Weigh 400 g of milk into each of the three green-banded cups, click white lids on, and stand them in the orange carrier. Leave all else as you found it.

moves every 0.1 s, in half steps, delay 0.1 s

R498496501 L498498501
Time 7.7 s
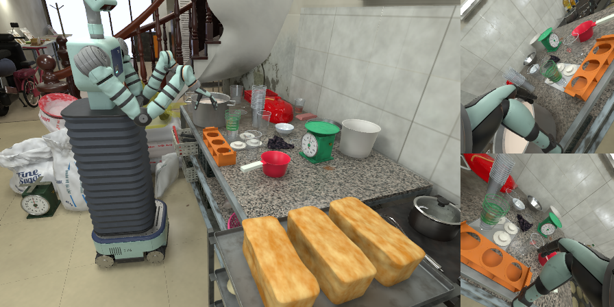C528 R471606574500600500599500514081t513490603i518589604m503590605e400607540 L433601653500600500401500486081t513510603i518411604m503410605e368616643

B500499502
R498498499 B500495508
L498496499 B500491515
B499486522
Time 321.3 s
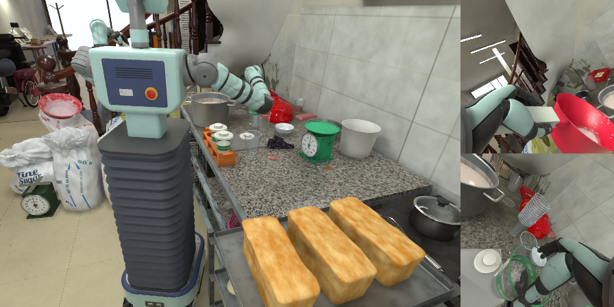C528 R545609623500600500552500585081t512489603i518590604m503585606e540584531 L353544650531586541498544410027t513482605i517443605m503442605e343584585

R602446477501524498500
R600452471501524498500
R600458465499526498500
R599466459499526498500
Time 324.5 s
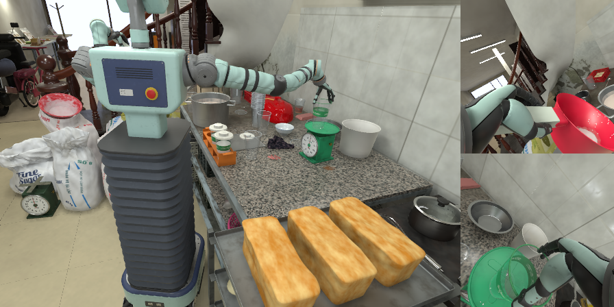C528 R625597584500600500595500530081t512489603i518589604m503585606e550563525 L353544650531586541498544410027t513482605i517443605m503442605e343584585

hold
Rt500509503i500494502m500497501
Rt500501500i500499500m500499500
Rt500499500i500501500m500501500
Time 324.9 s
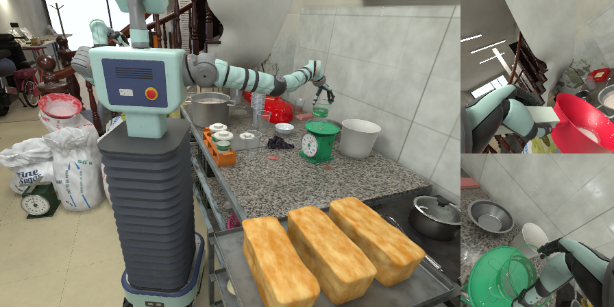C528 R625597584500600500595500530081t512489603i518589604m503585606e550563525 L353544650531586541498544410027t513482605i517443605m503442605e343584585

Rt500499500i500501499m500502500
Rt500499500i500502499m500502500
Rt500499500i500502499m500503500
Rt501495497i500508495m500507497
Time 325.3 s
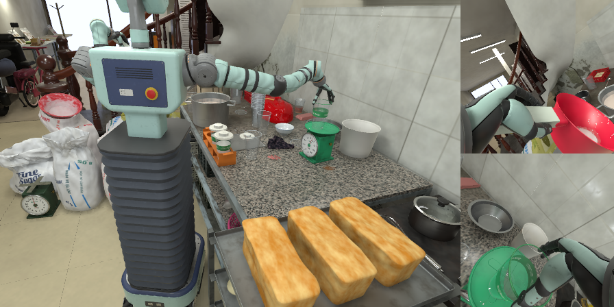C528 R625597584500600500595500530081t512486602i518591603m503587606e550563525 L353544650531586541498544410027t513482605i517443605m503442605e343584585

Rt501489493i500512491m500513493
Rt500491494m500512493
Rt500495497i500506496
Rt498499499i500500501
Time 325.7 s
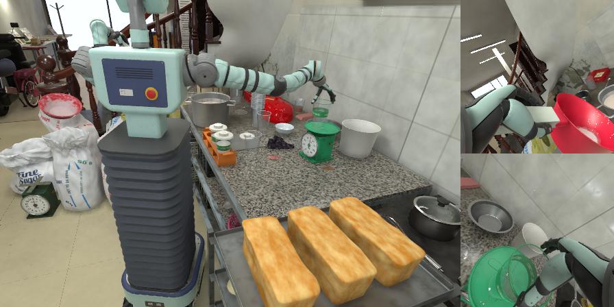C528 R625597584500600500595500530081t513477597i518601596m503598600e550563525 L353544650531586541498544410027t513482605i517443605m503442605e343584585

Rt500501500i500498502
hold
Rt501501500
hold
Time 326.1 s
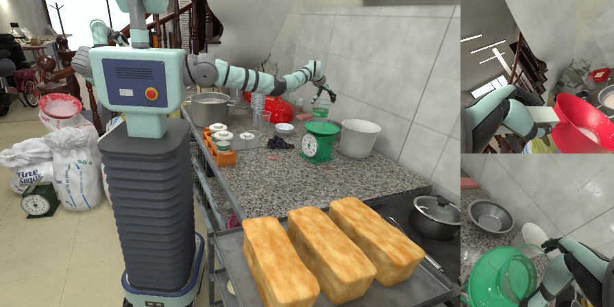C528 R625597584500600500595500530081t512477596i518602596m503601599e550563525 L353544650531586541498544410027t513482605i517443605m503442605e343584585

hold
hold
hold
hold
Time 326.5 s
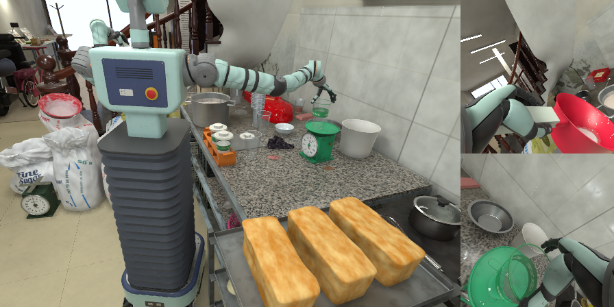C528 R625597584500600500595500530081t513477596i518601597m503601598e550563525 L353544650531586541498544410027t513482605i517443605m503442605e343584585

hold
R497490497
R497474497
R498460499
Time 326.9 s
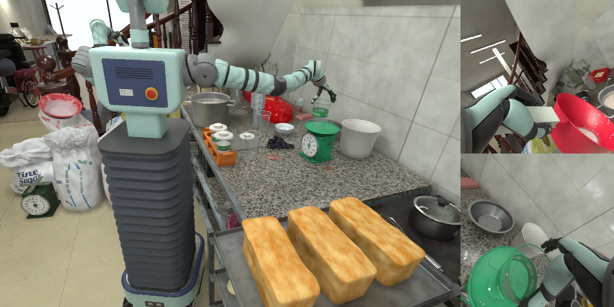C528 R625597584500600500595500530081t513477596i518601597m503601598e550563525 L353544650531586541498544410027t513482605i517443605m503442605e343584585

R498458499
R497464497500502500500
R499478496
hold
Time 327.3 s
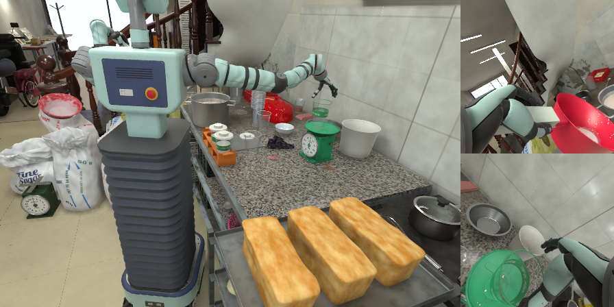C528 R625589584500600500596500530081t513477596i518601597m503601598e550559525 L353544650531586541498544410027t513482605i517443605m503442605e343584585

hold
hold
hold
hold
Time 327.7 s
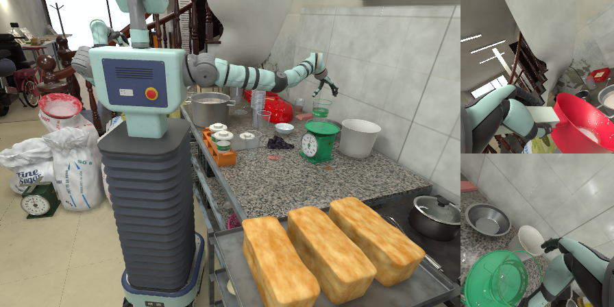C528 R625589584500600500596500529081t513477596i518601597m503601598e550559526 L353544650531586541498544410027t513482605i517443605m503442605e343584585

hold
hold
hold
hold
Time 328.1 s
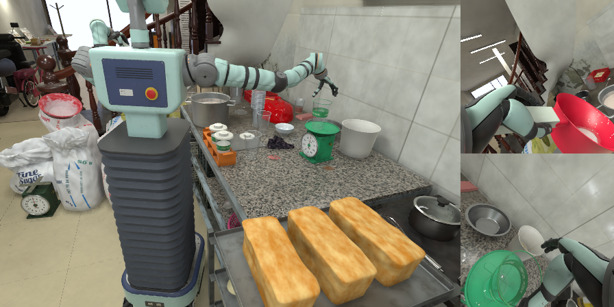C528 R625588584500600500596500529081t513477596i518601597m503601598e550559526 L353544650531586541498544410027t513482605i517443605m503442605e343584585

hold
R471496501500492500500
R441496503500486500500
R412496505500480500500
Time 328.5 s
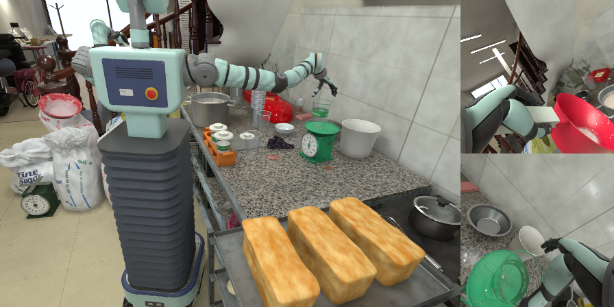C528 R623589584500600500595500532081t513477596i518601597m503601598e551560523 L353544650531586541498544410027t513482605i517443605m503442605e343584585

R392496506500474500500
R382496509501470502500
R378496510501468504500
R376496510501468502500
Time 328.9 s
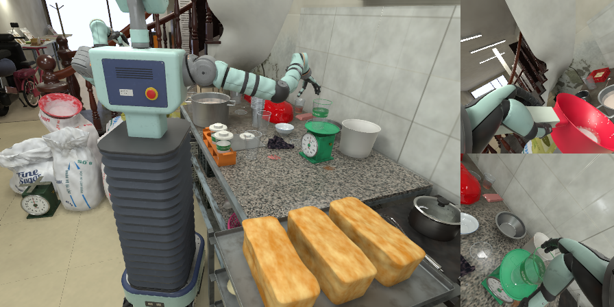C528 R601589586501600500587499549081t513477596i518601597m503601598e550566510 L353544650531586541498544410027t513482605i517443605m503442605e343584585

R377498512499468502500e493518475
R379496512499470502500e496510485
R378496510499470504500e497506488
R380496509499470504500
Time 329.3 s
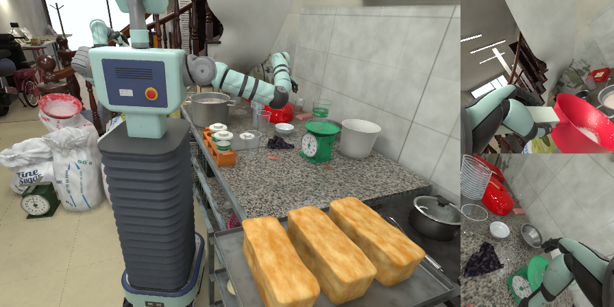C528 R575588589502600500574498568081t513477596i518601597m503601598e549570503 L353544650531586541498544410027t513482605i517443605m503442605e343584585

R387496509499470502500
R410496505501476502500
R437498504501484502500
R465498501
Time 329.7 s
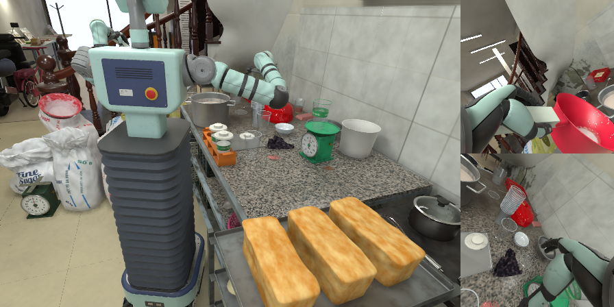C528 R551588591501600500558499581081t513477596i518601597m503601598e549569502 L353544650531586541498544410027t513482605i517443605m503442605e343584585

hold
R499496498501498502500
R499496498
hold
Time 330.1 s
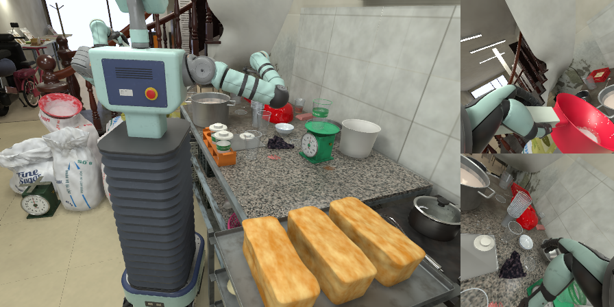C528 R547589591501600500555499583081t513477596i518601597m503601598e549569502 L353544650531586541498544410027t513482605i517443605m503442605e343584585

B500500499
B497503489
B492507472
B487511456
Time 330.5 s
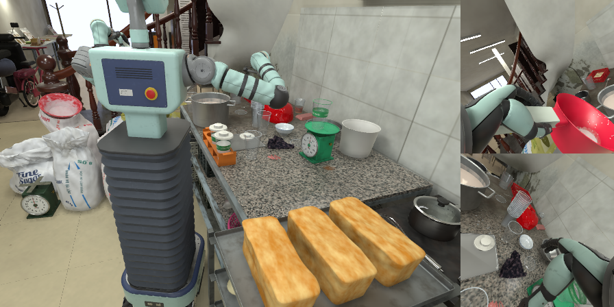C528 R548589591500600500555500583081t513477596i518601597m503601598e548569500 L354544650531586541498544410027t513482605i517443605m503442605e343584586

B484514447
B484515446
B487512454
B491508469
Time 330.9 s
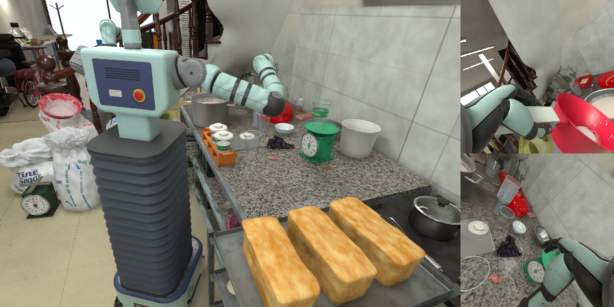C528 R552588562500600501568499573081t513477596i518601597m503601598e539569475 L369544652537586536484544412026t513482605i517443605m503442605e349584590

B496503486
B500501493
B501500490
B501500482
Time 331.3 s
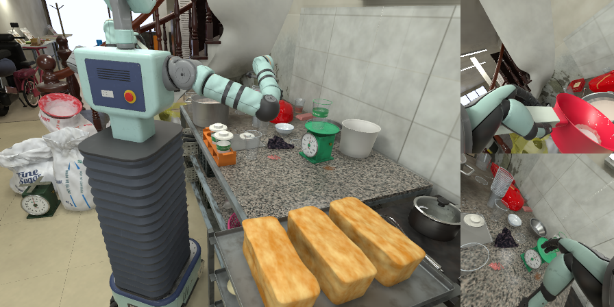C528 R552588552500600501572499569081t513477596i518601597m503601598e535569465 L376544653540586533478544413026t513482605i517443605m503442605e352584592

B501500474
B501500467
B502500460
B503500453
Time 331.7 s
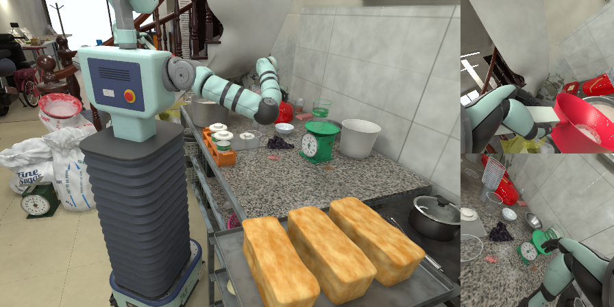C528 R556588541500600500577499563081t513477596i518601597m503601598e531569456 L388544655542586530471544415026t513482605i517443605m503442605e359584597

B503500447
B503500441
B503500436
B503500432
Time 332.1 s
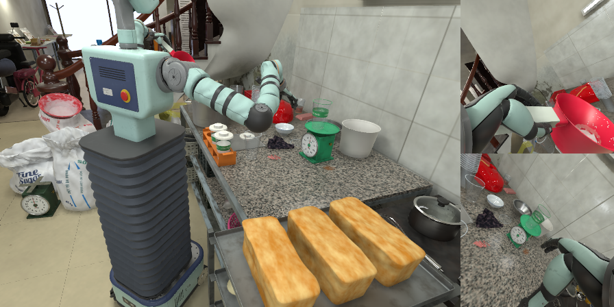C528 R561589518500600500587500550081t513477596i518601597m503601598e523569438 L414544658546586523458544420026t513482605i517443605m503442605e376584604

B503500428
B503500425
B504500422
B504500420
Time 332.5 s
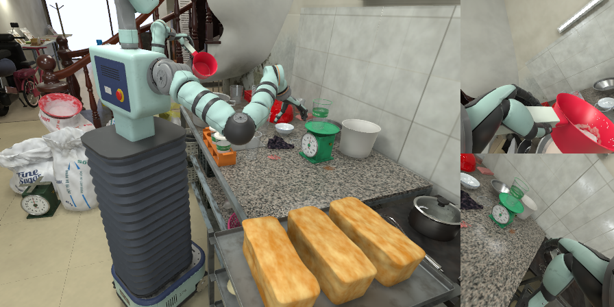C528 R561588485500600500595499530081t513477596i518601597m503601598e506569415 L448544654550586512441544432026t513482605i517443605m503442605e399584610

B504501418
B504501418
B503500419
B503500420
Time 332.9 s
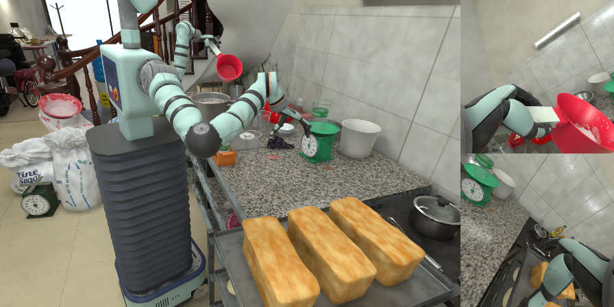C528 R553589449500600500600500505081t513477596i518601597m503601598e482569395 L486544641551586499426544449026t513482605i517443605m503442605e427584611

B504500421
B504500424
B503500427
B503500431
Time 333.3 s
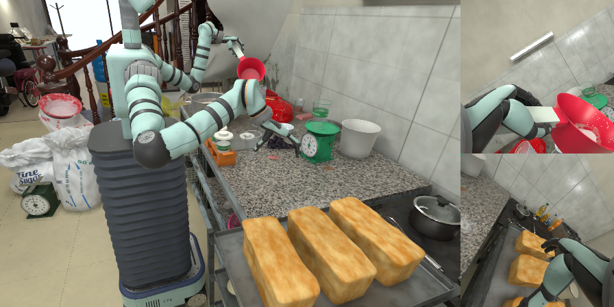C528 R536589417501600500598499481081t513477596i518601597m503601598e454569382 L517544619550586487416544468026t513482605i517443605m503442605e453584604

B503500435
B503500440
B503500445
B502500451
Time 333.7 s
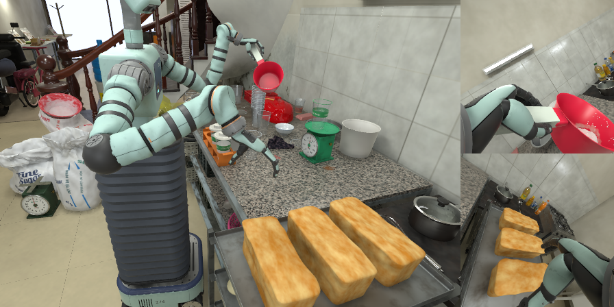C528 R516588394501600500592499461081t513477596i518601597m503601598e429569376 L539544596546586477411544486026t513482605i517443605m503442605e473584594

B502500458
B502501465
B501501472
B501500479
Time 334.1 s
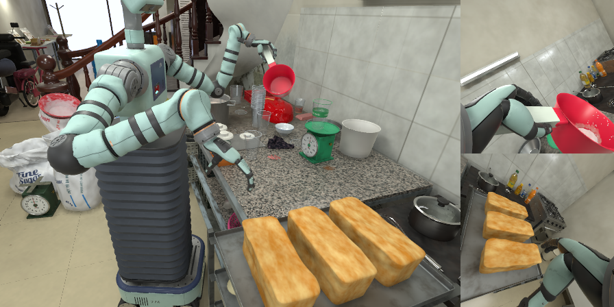C528 R501589381501600500586500449081t513477596i518601597m503601598e412569376 L551544578542586471410544498026t513482605i517443605m503442605e485584585

B501500486
hold
hold
hold
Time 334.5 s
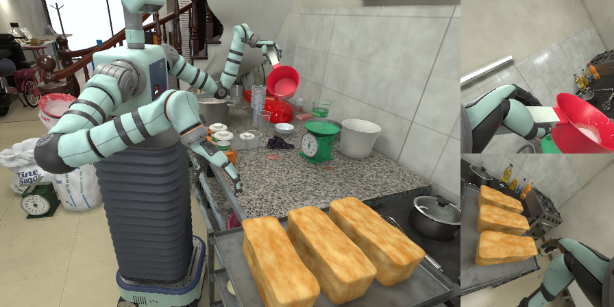C528 R495589378500600500584500445081t513477596i518601597m503601598e406569376 L554544572541586469410544502026t513482605i517443605m503442605e489584582

hold
hold
hold
hold
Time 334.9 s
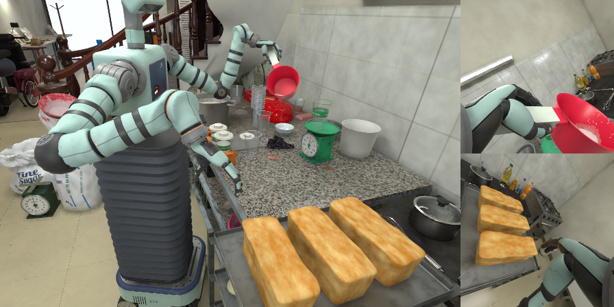C528 R495588378500600500584500445081t513477596i518601597m503601598e406569376 L554544572541586469410544502026t513482605i517443605m503442605e489584582

hold
hold
hold
hold
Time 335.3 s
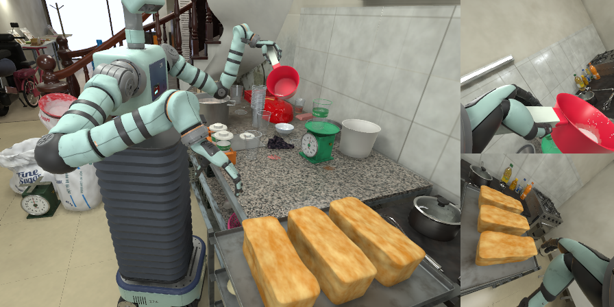C528 R496589378500600500584500445081t513477596i518601597m503601598e407569376 L554544572541586469410544502026t513482605i517443605m503442605e489584582

hold
hold
hold
hold
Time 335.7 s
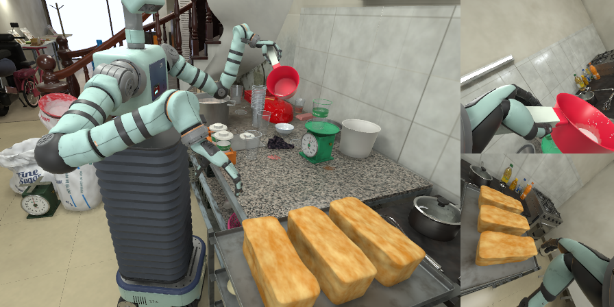C528 R495589378500600500584500445081t513477596i518601597m503601598e407569376 L554544572541586469410544502026t513482605i517443605m503442605e489584582

R508488514502498499500 L497480503
R521482534504498499500 L497464505
R543492561508496498500 L494450510498498501500
R562506585514492498500e574496499 L493444520498496501500
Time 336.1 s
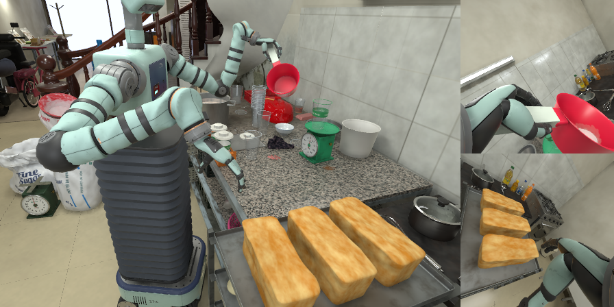C528 R498587381501600501584500446081t513477596i518601597m503601598e410566375 L554540572541586469410544502026t513482605i517443605m503442605e491581583

R571512597516492498500e589514507 L486448541499492502500
R574512600515492496500e596526518 L479460561497486503500
R573512603515492496500e596536528 L471480586495482503500
R571514603517492495500e593540537 L464500605493478506500e468496581
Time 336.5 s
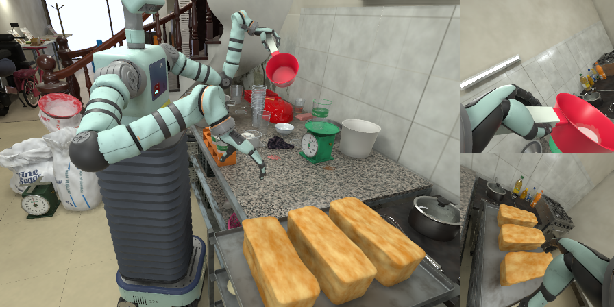C528 R513590401501599511587505451081t513477596i518601597m503601598e428568376 L551530581541586470409542495026t513482605i517443605m503442605e493572589

R565516605517492495500e587542545 L460510614494476508500
R559518606515490496500e580544551 L459514617494474508500e448502584
R553522604515490496500e571544556 L462514614494474508500e446502577
R547526606515492496500e562544560 L462514614494474508500e457500555
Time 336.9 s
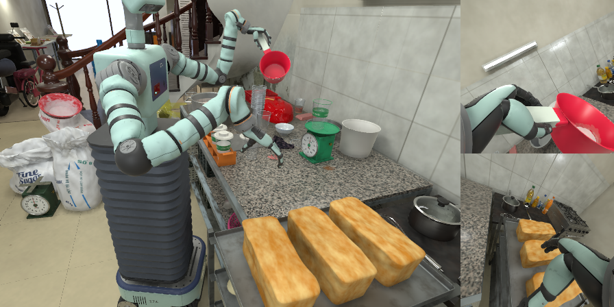C528 R528594424501597523590509457081t513477596i518601597m503601598e447576386 L544532605542587474410536477026t513482605i517443605m503442605e484573607

R541528607515492496500 L459514610494474508500e463500541
R533532607515492496500 L456516607496474509500e466500534
R524538607515492496500 L451516604496474509500e450498546
R519540609517494495500 L446514601496474507500e444498548
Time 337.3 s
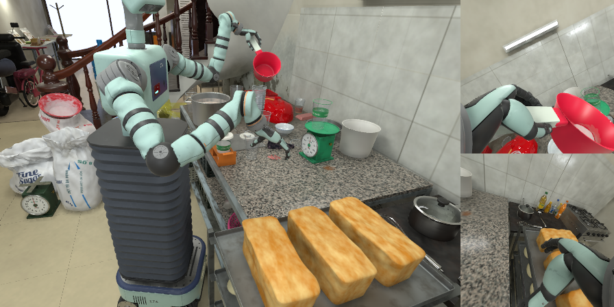C528 R538601448501594534592512463081t513477596i518601597m503601598e460584399 L535537630541589478414529458026t513482605i517443605m503442605e474573618

R509542613515494496500 L442516600496474507500e455498535
R504544615515492496500 L439516597494474508500e465496526
R501548614515492496500 L435516592494474508500e468498521
R499550612515492496500 L434516588496474509500e472498518
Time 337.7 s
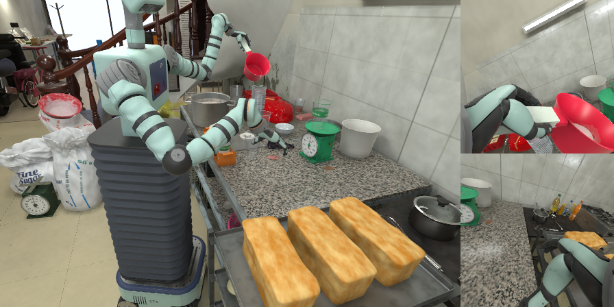C528 R541611473501590544594514470081t513477596i518601597m503601598e465593413 L523541653539590481423521441026t513482605i517443605m503442605e464572627

R495550613515492496500 L430516585496474509500
R494550611516494498500 L423518585496474509500
R494548611516494498500 L418518582496474507500
R494546603514494496500 L415520578494474508500
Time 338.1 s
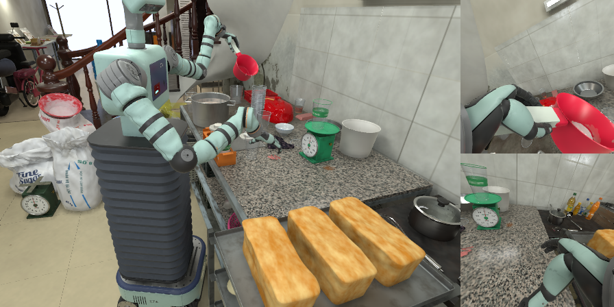C528 R541622498499584554596516477081t513477596i518601597m503601598e466600429 L507546673537592485434514426026t513482605i517443605m503442605e456571631

R495542574509496495500 L411520578494474510500e471490516
R496536540505498497500e506500521 L408518574496474509500t501480494m502506498
R498520515504498499500 L409518570496474509500
R498504501 L409520570496474509500
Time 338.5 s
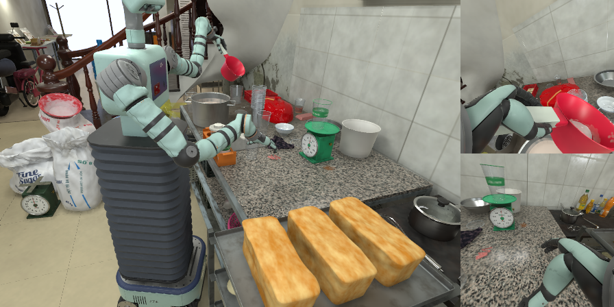C528 R540632515499581559597515481081t513477596i518601597m503601598e467602439 L488551692535593487449507414026t513482605i517443605m503442605e448569635

L411522569497474511500
L419526567497476513500
L442536555501480518500
L469546539505482526500e482504503
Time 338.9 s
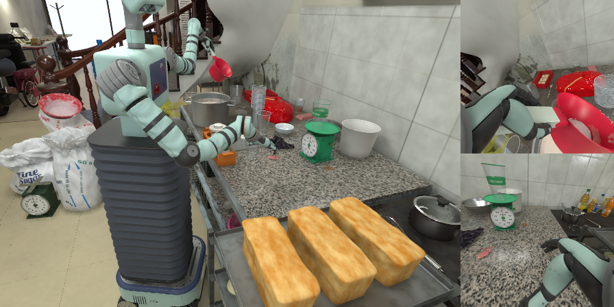C528 R540633516498580560597516482081t513477596i518601597m503601598e467601439 L469556707530595489466500406027t512482604i518443605m505442605e439565639

L503556518509486533500t503481495m500505498
L529564501512492536500
L543566489512496536500
L545556484509500533500
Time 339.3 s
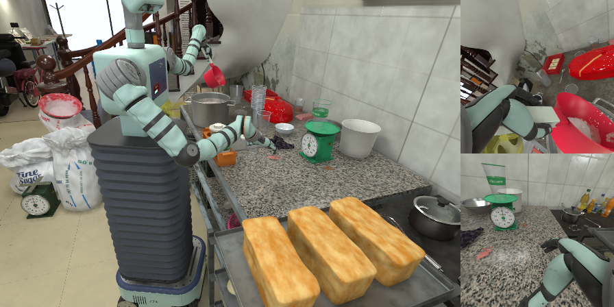C528 R540633516498580560597515482081t513477596i518601597m503601598e467601439 L468569713507600496476498403027t513482605i518443605m505442605e437569638

L536540486507500525500
L522526490506500515500
L508512492
L501500496501500502500
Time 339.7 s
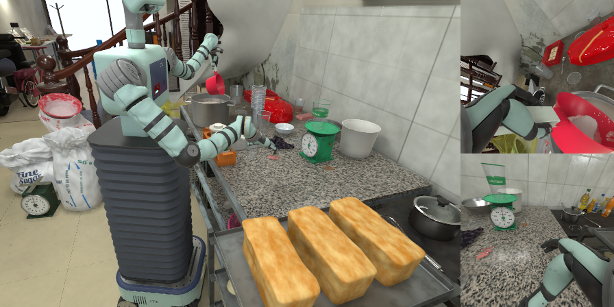C528 R540633516498580560597516482081t513477596i518601597m503601598e467601439 L475579711487599502477499403027t513482605i518443605m505442605e439573636

L497496497500500500500
hold
hold
hold
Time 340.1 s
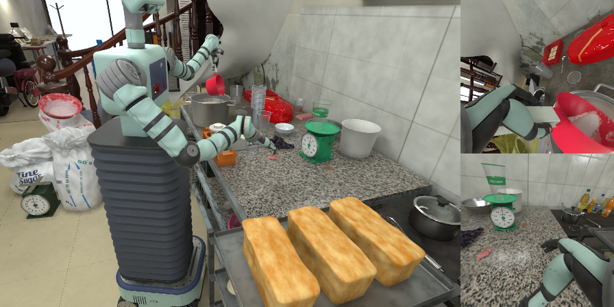C528 R540633516498580560597516482081t513477596i518601597m503601598e467601439 L476580711487599502477499403027t513482605i518443605m505442605e439574636

hold
R497496497
R498498492
hold
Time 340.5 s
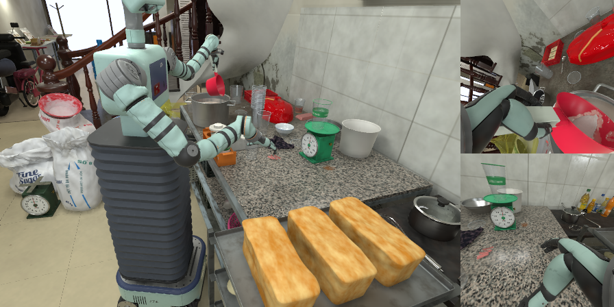C528 R540633516498580560597516482081t513477596i518601597m503601598e467601439 L476580711487599502477499403027t513482605i518443605m505442605e439574636

hold
hold
R498496499
hold
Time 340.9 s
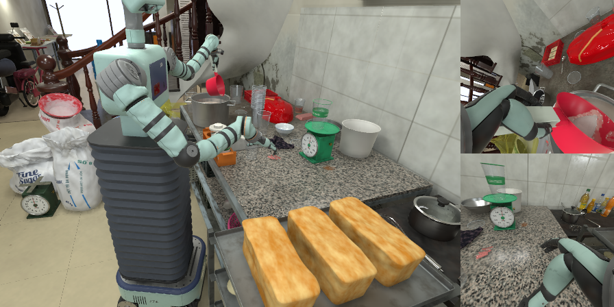C528 R540633515498580560597516482081t513477596i518601597m503601598e467601438 L476580711487599502477499403027t513482605i518443605m505442605e439574636

hold
hold
Lt503480495
hold
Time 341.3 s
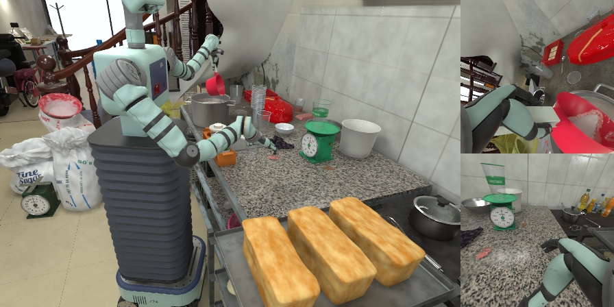C528 R540633515498580560597516482081t513477596i518601597m503601598e467601438 L476580711487599502477499403027t513482605i518443605m505442605e439574636

hold
L499518496
L499548496499500502500
L498570494
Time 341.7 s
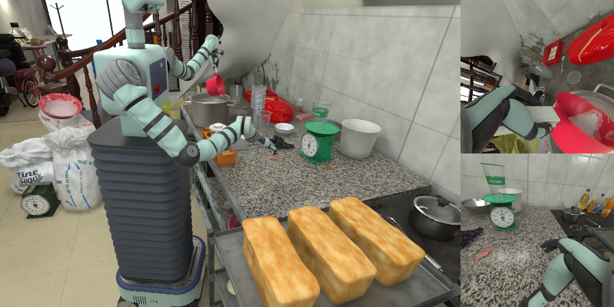C528 R540633515498580560597516482081t513477596i518601597m503601598e467601438 L476582711487599502477499403027t514482605i518443605m505442605e439575636

L498584494499498502500
L498586494
L497582497
L497556497
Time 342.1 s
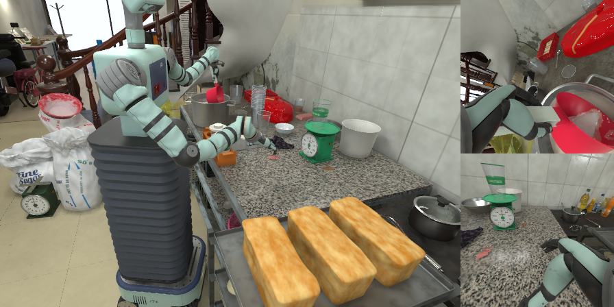C528 R540633515498580560597516482081t513477596i518601597m503601598e467601438 L476601710484599501478497403027t514482605i518443605m505442605e435583632

L495524497
L493502498499500496500
L488486501498500492500
L486468502498500492500e488490509
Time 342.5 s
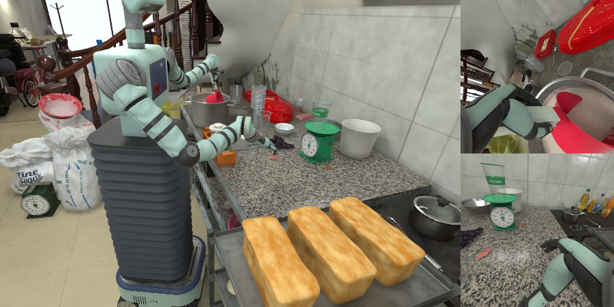C528 R540633515498580560597516482081t513477596i518601597m503601598e467601438 L476609710486599500478497403027t514482605i518443605m505442605e433586631

L488456501498500494500
L489458499499500496500
L489464499498500494500
L476474504496500486500
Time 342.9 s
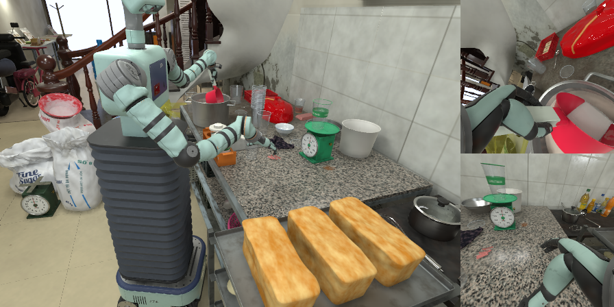C528 R540633515498580560597515482081t513477596i518601597m503601598e467602438 L473602711490600499477497403027t514482605i518443605m505442605e432584633

L459482509494500477500
L447484512490500470500
L444480515489500466500
L450474513492500469500
